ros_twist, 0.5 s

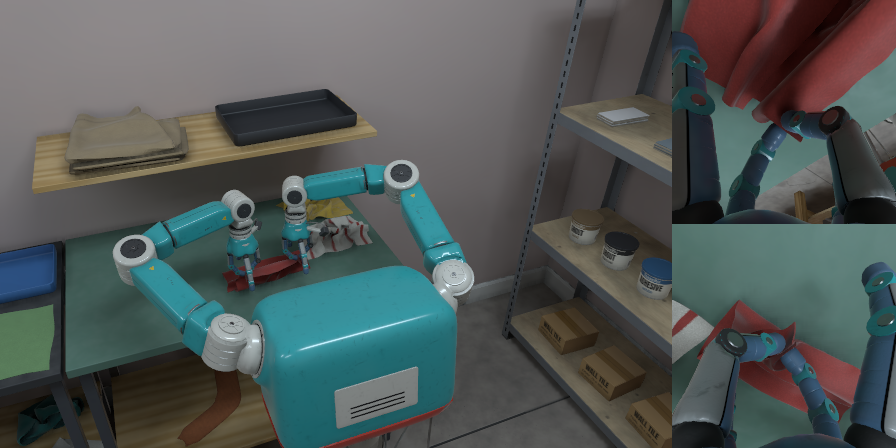R 452 2 870, -5 1 -100, -2 100 1, 0, tips 0 -8 120, 75 0 122, 0 5 119, -75 0 122. L 435 161 869, -5 0 -100, 2 -100 0, 0, tips 0 7 120, 81 0 120, 0 -7 120, -76 0 122. Base. Camera -824 368 1858, 78 -30 -55, -35 -94 0

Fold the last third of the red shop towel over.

right_twist: {linear: {x: -0.009, y: -0.001, z: 0.001}, angular: {x: 0.00, y: 0.00, z: 0.00}}
right_gripper: {position: 0.000}
right_thumb: {thumb_x: 0.000, thumb_y: 0.000, thumb_z: 0.000}
right_index: {index_x: 0.000, index_y: 0.000, index_z: 0.000}
right_middle: {middle_x: 0.000, middle_y: 0.000, middle_z: 0.000}
right_ring: {ring_x: 0.000, ring_y: 0.000, ring_z: 0.000}
left_twist: {linear: {x: -0.010, y: 0.000, z: 0.000}, angular: {x: 0.00, y: 0.00, z: 0.00}}
left_gripper: {position: 0.000}
left_thumb: {thumb_x: 0.000, thumb_y: 0.000, thumb_z: 0.000}
left_index: {index_x: 0.000, index_y: 0.000, index_z: 0.000}
left_middle: {middle_x: 0.000, middle_y: 0.000, middle_z: 0.000}
left_ring: {ring_x: 0.000, ring_y: 0.000, ring_z: 0.000}
cmd_vel: {linear: {x: 0.008, y: 0.000}, angular: {z: -0.001}}
